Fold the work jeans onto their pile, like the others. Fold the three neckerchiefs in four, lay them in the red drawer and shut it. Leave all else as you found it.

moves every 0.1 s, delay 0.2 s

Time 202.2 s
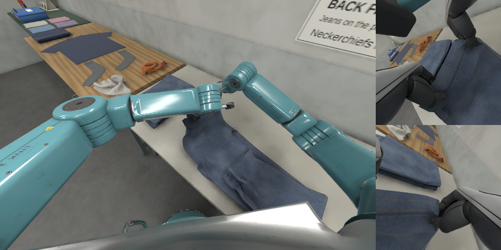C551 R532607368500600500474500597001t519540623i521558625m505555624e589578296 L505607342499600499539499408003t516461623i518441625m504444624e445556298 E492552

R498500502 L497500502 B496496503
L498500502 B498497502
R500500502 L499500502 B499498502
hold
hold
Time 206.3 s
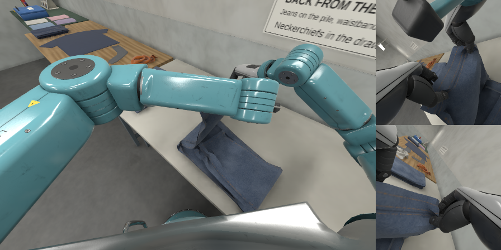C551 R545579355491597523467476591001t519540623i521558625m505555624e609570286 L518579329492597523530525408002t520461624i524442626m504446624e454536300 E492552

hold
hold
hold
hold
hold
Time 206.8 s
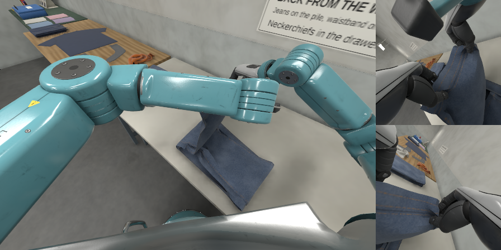C552 R545580355492597522467476591001t519540623i521558625m505555624e611570283 L519580329492597523530524408002t520461624i524442626m504446625e457536297 E492552

hold
hold
hold
hold
hold
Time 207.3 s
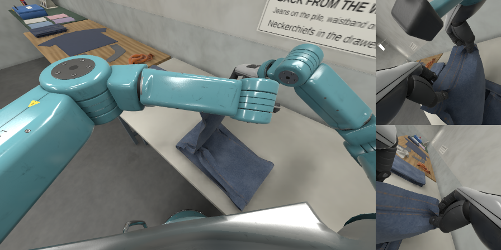C552 R545580355492597522467476591001t519540623i521558625m505555624e611570283 L518580329492597523530524408002t520461624i524442626m504446625e457536297 E492552

hold
hold
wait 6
R499499501 L499500501
L498500501 B499499500
R498500502 L497500502 B498498500
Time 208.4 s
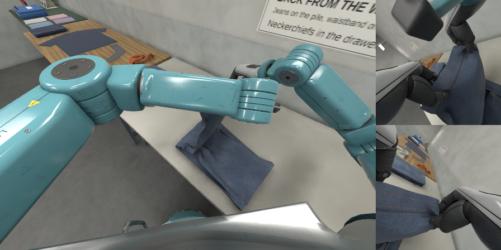C551 R545579355492597522467476591001t519540623i521558625m505555624e611570284 L518579329492597523530524408002t520461624i524442626m504446625e457536298 E492552

R497500502 L498499502 B497497500
R496500503 L497499503 B496497500
R495500504 L495500504 B495497500
R495499505 L494500505 B494496500
R494499505 L494500505 B494495500
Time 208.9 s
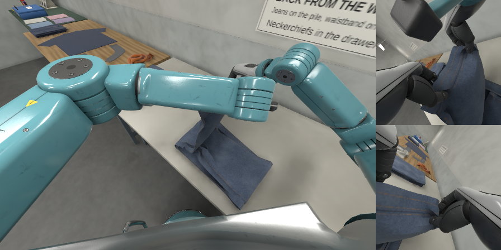C552 R543580356492597522467476591001t519540623i521558625m505555624e609570285 L517579330492597523530524408002t520461624i524442626m504446625e455536298 E492552

R494499506 L494499506 B493494500
R493500507 L492500507 B493494500
R492500507 L491500507 B492494500
R491499508 L491500507 B491493500
R491499508 L491499508 B490492500
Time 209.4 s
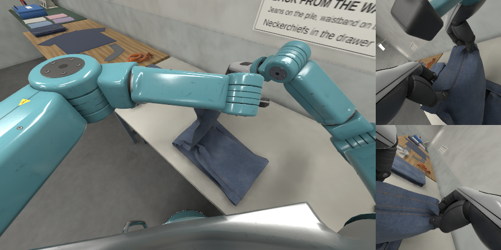C552 R540580359492597522467476591001t519540623i521558625m505555624e606571288 L514579333492597523530524408002t520461624i524442626m504446625e452536299 E492552

R490499508 L491499508 B490492500
R490500509 L490500509 B490492500
R488500510 L488500510 B489491500
R488500511 L488500511 B488491500
R489499510 L489499510 B488490500
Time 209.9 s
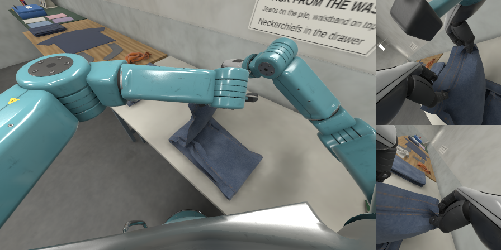C552 R535580364492597522467476591001t519540623i521558625m505555624e599572293 L508580338492597523530524408002t520461624i524442626m504446625e447536299 E492552

R488499510 L488499510 B488490500
R488499511 L487500511 B488490500
R487500512 L487500512e489496500 B487490500
R487499511 L487500512 B487490500
R487499511 L487499511 B487490500
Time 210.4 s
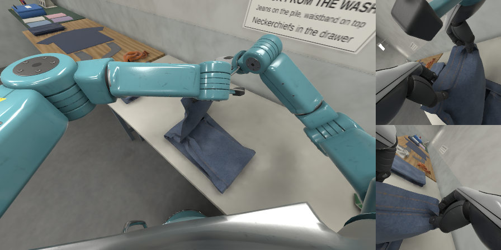C552 R529580369492597522467476591001t519540623i521558625m505555624e593572297 L503579343492597523530524408002t520461624i524442626m504446625e441536300 E492552

R487500512 L487500511 B487489500
R486500512 L486500512 B486489500
R487499512 L487499512 B486489500
R487499511 L487499511 B487489500
R486499512 L486500512 B487490500
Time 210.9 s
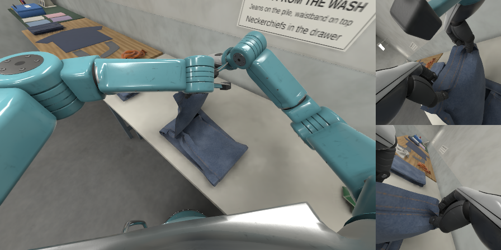C552 R522580376492597522467476591001t519540623i521558625m505555624e585571302 L496580350492597523530524408002t520461624i524442626m504446625e435536299 E492552

R487500512 L487500512 B487490500
R487499511 L487499511 B487490500
R488499510 L488499510 B487490501
R488500511 L487500511 B487490500
R487500511 L487500511 B488490500
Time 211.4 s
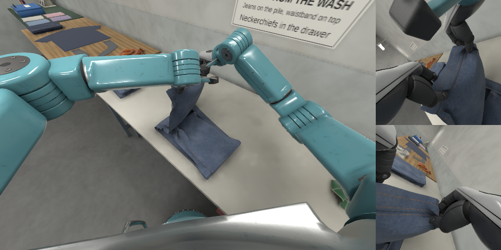C551 R515580382492597522467476591001t519540623i521558625m505555624e577569306 L489580356492597523530524408002t520461624i524442626m504446624e430536299 E492552

R488500510 L488500510 B489490500
R489499510 L489500510e494497499 B489491500
R489499510 L489499510 B489491500
R489499509 L490499509 B489492500
R491499508 L490500508 B490492500
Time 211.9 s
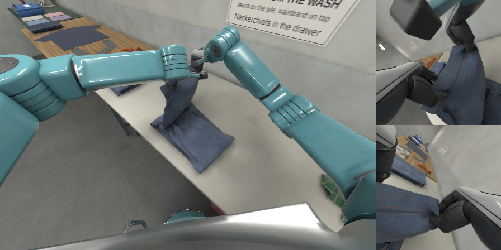C552 R509580388492597522467476591001t519540623i521558625m505555624e570566308 L483580362492597523530524408002t520461624i524442626m504446624e426536299 E492552

R491500508 L490500508 B491493500
R492500508 L491499508t499472487 B491493500
R491500507 L492499507 B492493500
R493499506 L493499506 B493494500
R494500506 L493500506 B493495500
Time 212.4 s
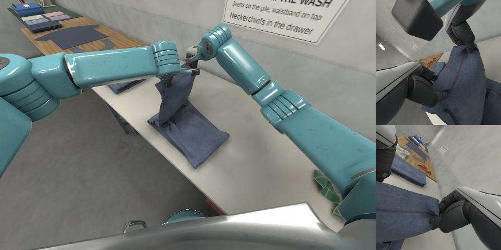C552 R504580392492597522467476591001t519540623i521558625m505555624e564564310 L478580366492597523530524408002t520461624i524442626m504446624e423536298 E492552

R494500506 L494500505 B494495500
R494499504 L495500504 B495496500
R496499503 L496500504i495521491 B496497500
R497500503 L496500504 B496497500
R497500503 L497499502i494520491 B497497500
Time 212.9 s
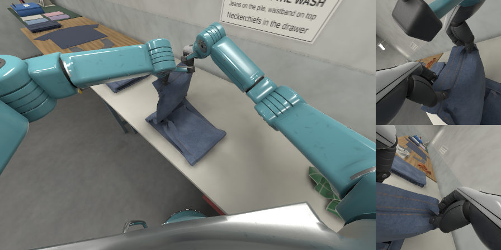C551 R500580396492597522467476591001t519540623i521558625m505555624e559562311 L474580369492597523530524408002t520461624i524442626m504446625e422536298 E492552

R498499502 L499499501i491518492
L499500501 B499499500
Li494520491
Li498522491
hold
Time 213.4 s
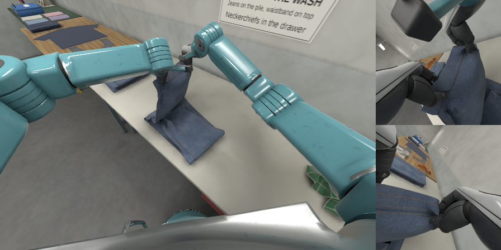C552 R499580397492597522467476591001t519540623i521558625m505555624e557561311 L473580371492597523530524408000t517460624i521442626m504448623e421536298 E492552

R500500500 L500499500500499500500
Lt501472487
Li504522490
Lm500506497
hold
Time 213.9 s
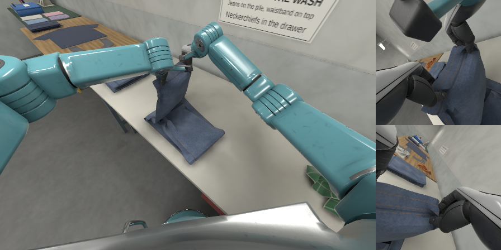C552 R499580397492597522467476591001t519540623i521558625m505555624e557561312 L473580371492597523531524408000t518460624i516442626m504449623e421536298 E492552

hold
Li501523490
hold
hold
hold
R505505495 L505505496
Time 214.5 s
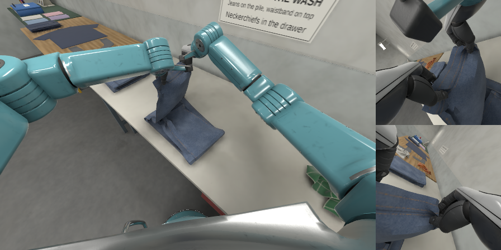C551 R499580397492597522467476591001t519540623i521558625m505555624e557561312 L473580371492597523531524408000t520460624i522442626m504450623e421536298 E492552

R510510491501499500500 L509511491501500500500t499472486
R515517486 L514517486
R517519484502498501500 L517519483501501501500
R518521482 L518521482502501501500
R519521482501498501500 L518521482
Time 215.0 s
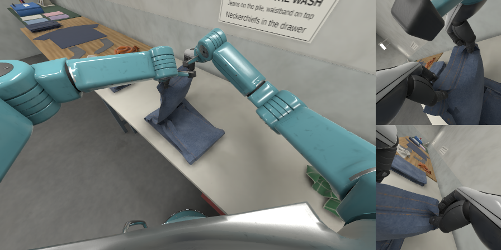C552 R503585392491597524466475591001t519540623i521558625m505555624e566568308 L477585367492597524531525408000t520459624i523442626m504451622e424540298 E492552

R518521482501498501500 L518522481501500500500
R518522482502498500500 L518521481501500501500e512510501
R518522481 L518521481501500501500e513510501
R518521481501499501500 L517521482502501501500e512512500
R518521481501498501500 L517521482e514513500
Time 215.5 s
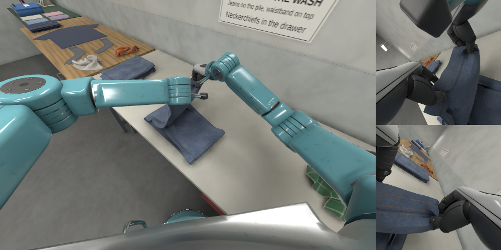C552 R512595384489596526463472589001t519540623i521558625m505555624e577577302 L485595358491596527530528409000t520459624i523442626m504451622e428545299 E492552

R518521481502498501500 L517521481501500500500e515513499
R518521481 L517521480501500500500
R518521481501498500500 L517520481502500501500
R518521481501498500500 L517521481502500501500e516524495
R518521481502498501500 L517521480e514532492
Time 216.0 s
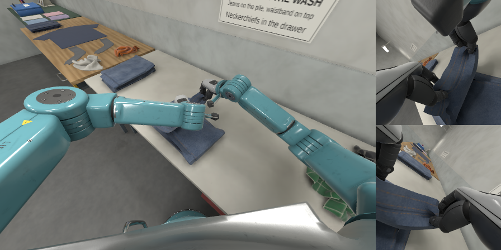C552 R521606374487595529462469587001t519540623i521558625m505555624e589584291 L494606348491595530529531410000t520459624i523442626m504451622e435552298 E492552

R517521480502498501500 L517521480501500500500e513536488
R517521480501498501500 L516521480502500501500e514536486
R517520480501498501500 L517521480502501501500e515535484
R517521480501498501500 L516521480502501501500e514533482
R515519481502498500500 L515518481502500500500e514529482
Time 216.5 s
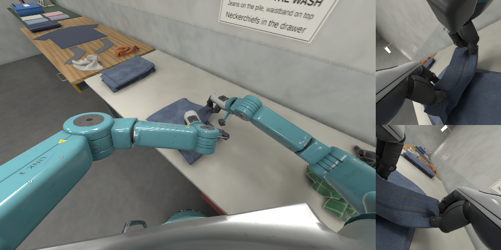C551 R530617364485594531459465584001t519540623i521558625m505555624e600587279 L503617338489594532529534411000t520459624i523442626m504451622e443568293 E492552

R513517483 L513516483502500500500e513524483
R511514486501499500500 L511514486e511518486
R509510490 L508511490501500500500e508513490
R505506494 L504506494501500500500e504507494
R502502498500500500500
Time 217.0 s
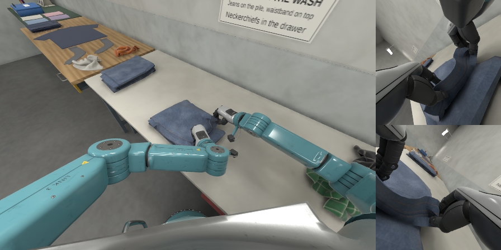C551 R537626354483593533457463582001t519540623i521558625m505555624e608588268 L510626329489593535528537411000t520459624i523442626m504451622e450582285 E492552

R500500500
hold
hold
hold
hold
hold
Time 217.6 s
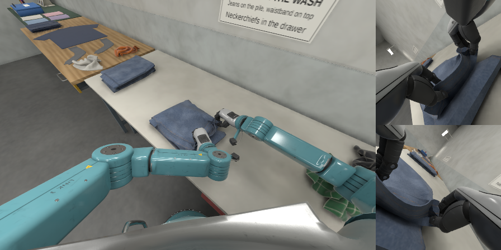C551 R538628353483593533457463582001t519540623i521558625m505555624e609588266 L511628328489593536528538412000t520459624i523442626m504451622e451584283 E492552

Rt499522491i499484494m500493497 Lt499475488i497522491m501503499
R500502500499499500500t499520491i499485494 L500501500499500500500t497486495i497514495m501498501e500505497
Rt498515494i499488496m500495498 L501502500498500500500t497500500i500505498m500493503e500508495
R501502500499499499500t497503499i500496499m500501500 L500503500t497504501i503503499m500492503e500507494
R501502500498499499500t496495501i500501500m500505500 L501502500499500499500t496507500i502500498m500489502e500506495
R501502500t496494501 L501502499498500499500t496504500i501502499m500493502e500506495
R501503499498499499500t497492500i500504500m500506500 L501502499498500499500t497507499i501497498m500490501e500506495
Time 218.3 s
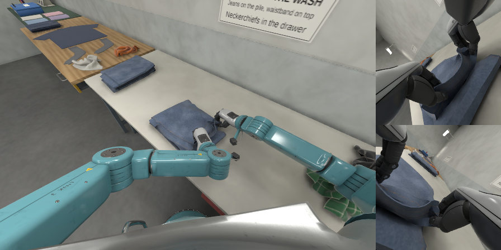C552 R538628353483593532455464582003t519539624i521558625m504556625e609587267 L511628327489593534528536411004t518462625i521441626m504446624e451586281 E492552

R501503499t498495500m500503500 L501502499498500499500t498505499i500498499e500505495
R501502500498499499500t499494500i501506500m500504500 L501503499t499507499i500494499m500492500e500504496
R500502499t500498500i500503500 L501503499498500500500t501503500i500494500m500494500
R501502499498499499500t501498500i500503500m500503500 L502502499497500499500i500494500
R501503498497498498500t501499500 L502502498497500499500
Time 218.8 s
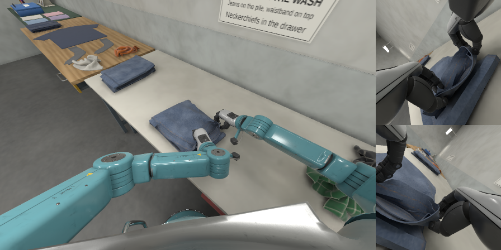C551 R539630353484595528453468582020t514529624i521564625m504563625e609585269 L512630327490595531529532410023t513472624i522437624m504433626e451589279 E492552

R502502498496497497500 L503502497496500499500t501496499i499500500m500502499
R503502496496497497500t500499500i500501500m500501500 L504503496495500498500t501489498i499505500m500505499
R505503493495497497500 L505503494495500498500t502484496i499510498m500507498
R506502492495497497500t500499500i500501500m500501500 L506502493495500498500t502485496i500510498m500506499
R507502491495496497500 L507502492494501498500t501493498i500505499
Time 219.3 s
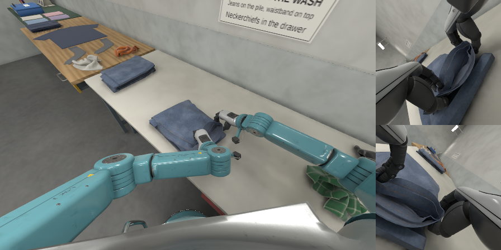C551 R540631351486596522449474582023t515528624i521566625m504566625e611583270 L513631325492597525530526408021t515469623i521434624m504432625e452589278 E492552

R507502491495496497500t500499500i500501500m500501500 L507502492494501498500t500499500i500502500m500501500
R506501491495497497500 L507501492495500498500t500502501i500501500m500499500
R506501491495497497500t500499500m500501500 L506500492495500498500t499508502i500498501m500497501
R506500492496496497500 L507500492495500499500t499512502i500495501m500496501
R507500491497496497500 L507500492496500499500i500496501
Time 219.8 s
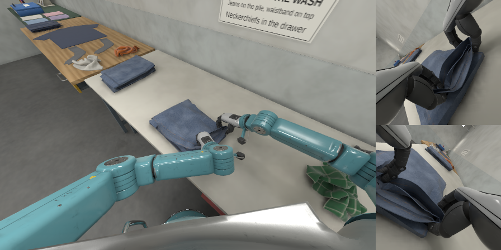C552 R543632346491599512443485581026t515527624i521568625m504567625e614577271 L517632321496599515530515406010t516462622i521437624m504436624e454590277 E492552

R507500491497496498500 L507500492496500499500t500508501i500496501m500497501
R506500491496496498500t500499500i500501500m500501500 L507500492496500498500t500504500i500497500
R505499493496495497500 L506501493496500498500t500502500e504497501
R503499494497495497500t500497500i500502500m500503500 L504501495496500499500t500501500i500498499m500498500e502495504
R502499496498495498500t501496500i500503500m500503500 L501499497497500499500t500503500i499496499m501496499
